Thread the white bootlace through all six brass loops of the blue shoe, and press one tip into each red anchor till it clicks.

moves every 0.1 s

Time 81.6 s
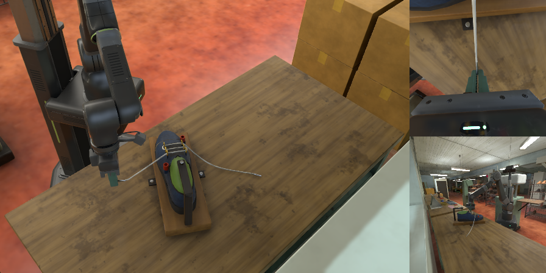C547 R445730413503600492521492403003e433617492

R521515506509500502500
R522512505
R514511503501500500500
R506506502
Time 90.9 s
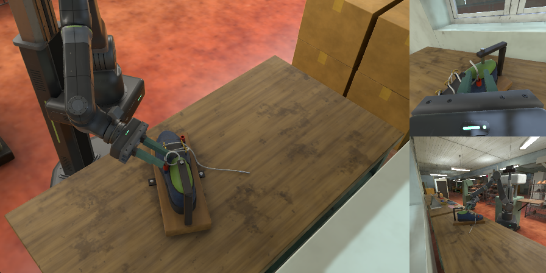C547 R481701412589529464462500407026e421613496

R482488521513500500500
R486481532529498497500
R498480535539499497500
R512485532543501500500
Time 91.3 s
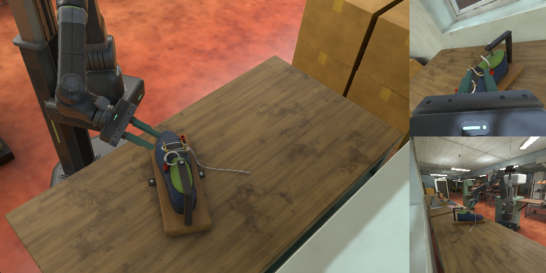C547 R476694424589539478464534413026e418609508

R524492524544503504500
R532498514544505507500
R535502508543509510500
R534503507541512513500
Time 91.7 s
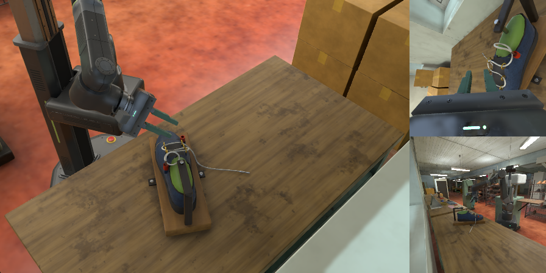C547 R488693431583556502451574454026e424609508

R533502508538514516500
R532502507536517519500
R532502507534520521500
R532503507530523523500
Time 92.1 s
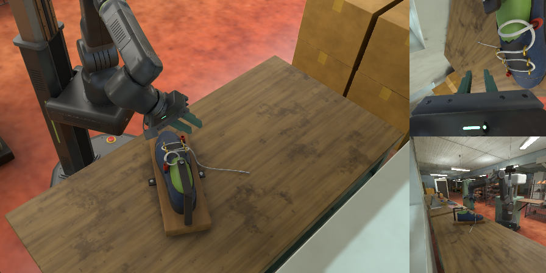C547 R502694434565573519425565509026e434612504

R531506506526526525500
R530508505523528525500
R528514504519530525500
R525519502515532526500
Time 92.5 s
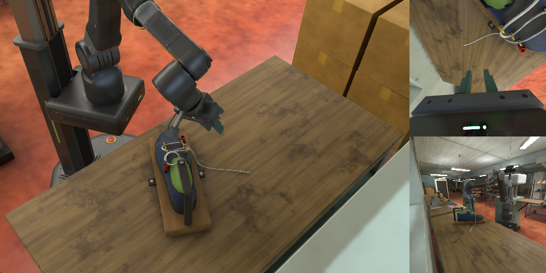C547 R515698437542587524421522558026e446617500

R522524500511535526500
R517529499507537525500
R513533497502538523500
R511535496498539521500
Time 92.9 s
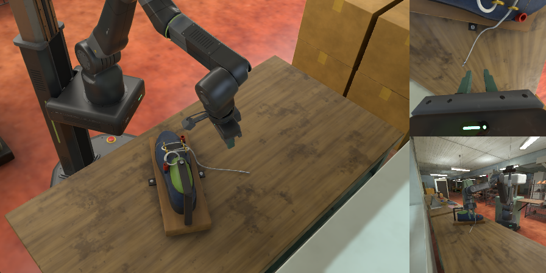C547 R523711436517597517462491592026e460624497

R511537496495538518500
R511539495493537516500
R509535495493529511500
R507526497495516505500
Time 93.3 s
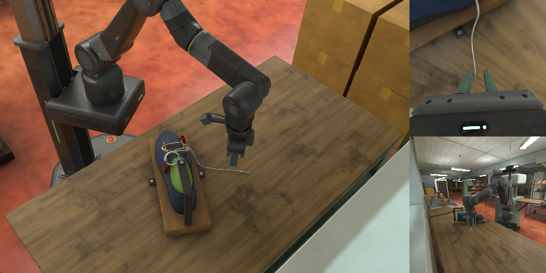C547 R529728434499600504515497599026e472632495

R503514499497507502500
hold
R500500501
hold
R499499501500500500492
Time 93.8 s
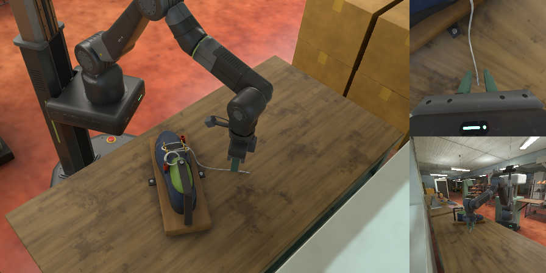C547 R530732433498600501521499598026e474634495

R503503499500500499500
R508509497499500498500
R508512497499499498500
R504510499
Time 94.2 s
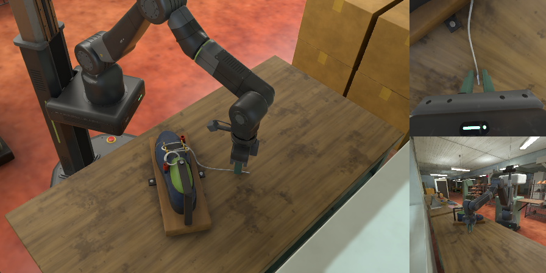C547 R532735432500600500520500598018e476636494

R500506500
R499502501
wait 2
R499499501500500500482
hold
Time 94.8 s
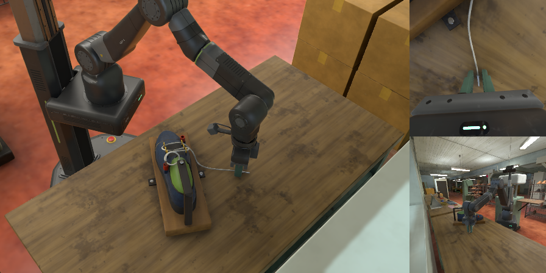C547 R532737432500600500520500598018e477637493

hold
hold
hold
hold
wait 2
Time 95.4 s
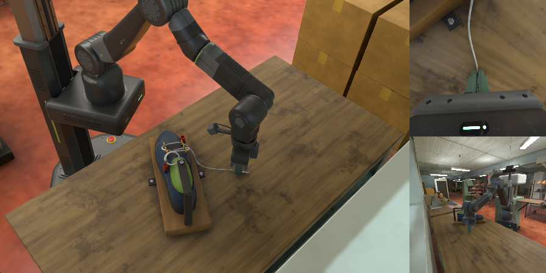C547 R532737432500600500520500598003e477637493

R500488501498498501500
R499474501495495505500
R496460503490488512500
R491454505485481519500
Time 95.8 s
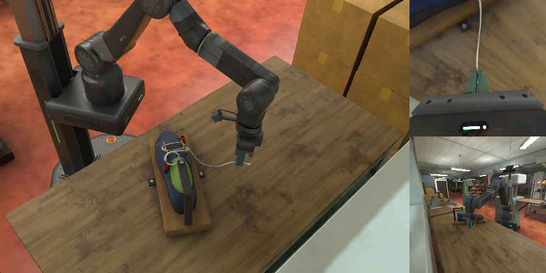C547 R531724432489599488506512599003e476634497

R479457509483476525500
R466465514483475530500
R458475517485475534500
R455482518487477537500
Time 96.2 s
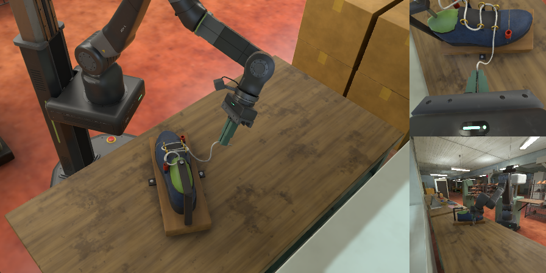C547 R516711437459579455460528587003e473626510

R453485519489479539500
R452485519491482539500
R452486518493487536500
R455488516495491531500
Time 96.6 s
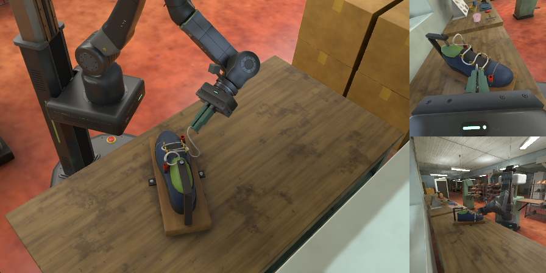C547 R496705444439542433429508570003e471623517

R467498507497495520500
R480507497498498509500
R491508495
R496503499500500501500
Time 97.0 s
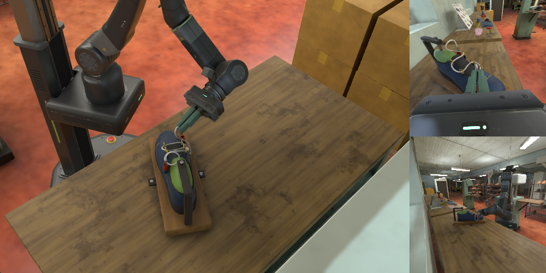C547 R489706444436531430426500567003e471623516

hold
hold
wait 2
R500500501
R501502501
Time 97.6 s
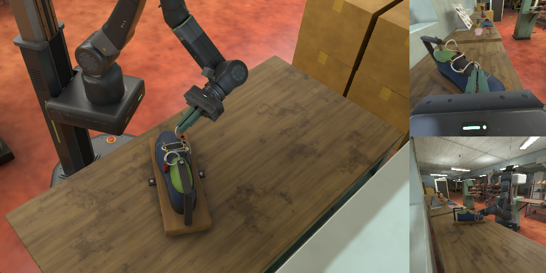C547 R489707444436531430426500567003e471623516

R501504501
R501505501
R500505501
R500504502
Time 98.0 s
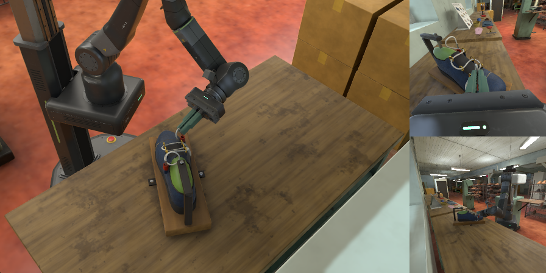C547 R489709444436531430426500567003e473624515

R501503503
R502503503
R503503504
R503503504
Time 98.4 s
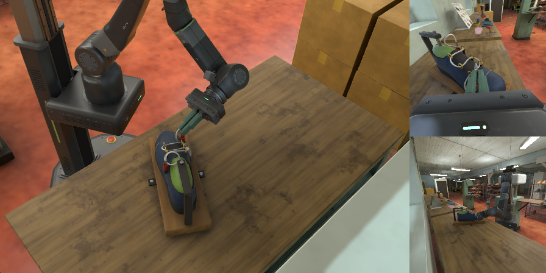C547 R490710445436530430426500568003e474625516

R503505503
R502506502
R501506502
R501506501
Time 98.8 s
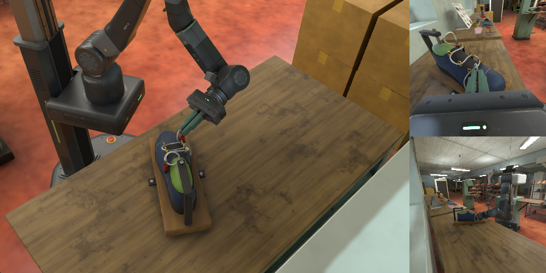C547 R490711446436530429426500568003e475626515

R501507501
hold
R500500500500500500500
R500500500501500499500
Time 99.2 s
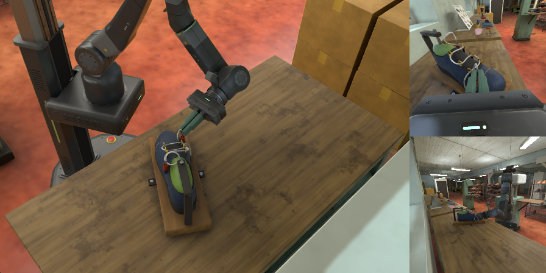C547 R491711446435528429426500568003e476627515

hold
hold
hold
hold
R500500500501500499515
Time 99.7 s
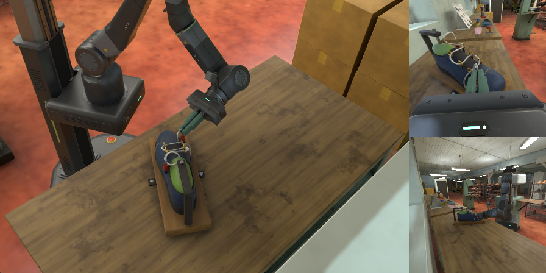C547 R490711446435530430426500568003e476626516

hold
hold
R500501501500499499500
hold
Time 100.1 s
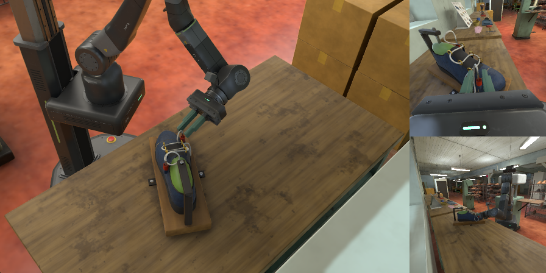C547 R491712446436531430426500567018e475626516

R500499501
R500498501500500500532
R504495506
R510489512501500499500
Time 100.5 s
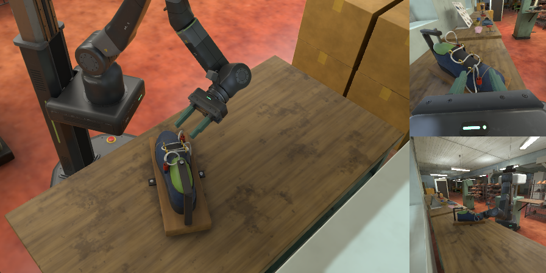C547 R492710448436531430426500567050e475626516

R515477517506500494500
R517466519513500487500
R516459518518500482500
R515458516520500480500
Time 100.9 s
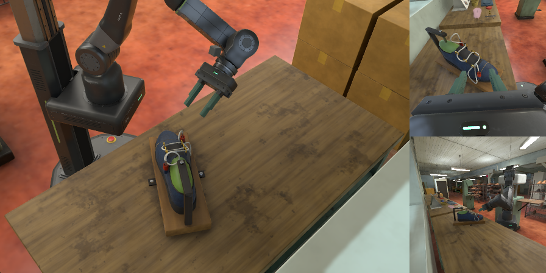C547 R499695455445557439426500567050e463617524

R512465513516500484500
R508476509511500490500
R504487505505500495500
hold
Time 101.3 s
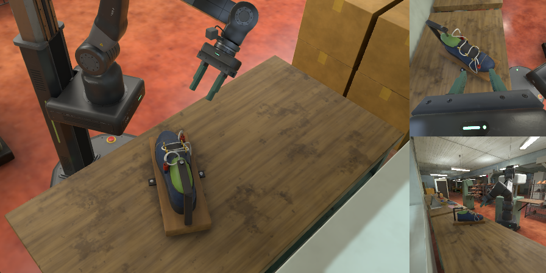C547 R503686459454572448426500567050e453612527

R499499500500500500500
R499500500
hold
hold
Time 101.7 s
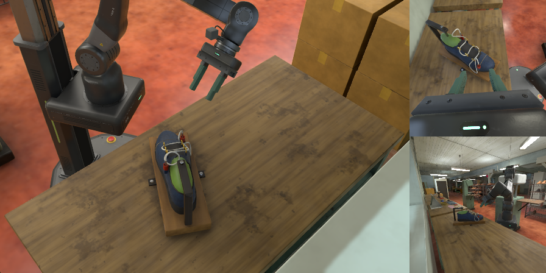C547 R503687459453572449426500567050e453612527

hold
hold
hold
hold
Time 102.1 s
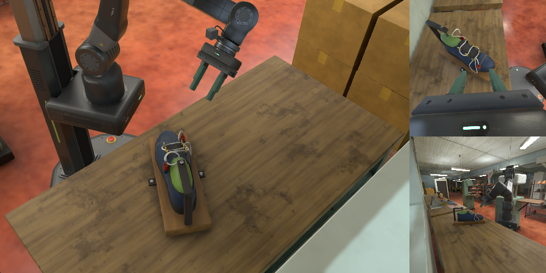C547 R503687459453572448426500567050e453612527

hold
hold
hold
hold
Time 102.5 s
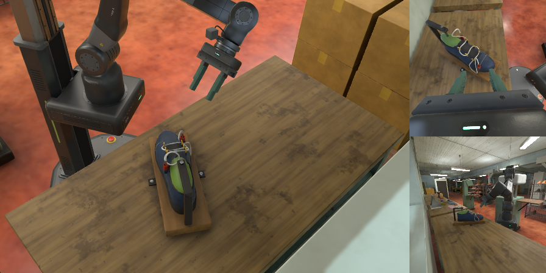C547 R503687459453572448426500567050e453612527

done
